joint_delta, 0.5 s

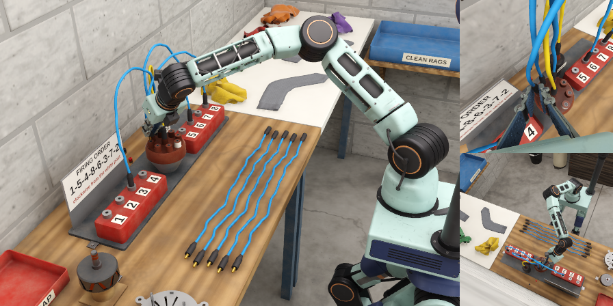R joints -157 -53 -116 79 -87 68 84, 740 32 164, 54 -32 -78, -50 -87 1, 14. Torso joints 311. Base. Camera 52 1094 924, 32 -76 -56, -93 -38 -2

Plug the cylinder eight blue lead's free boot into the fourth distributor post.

R513496499525485475530486
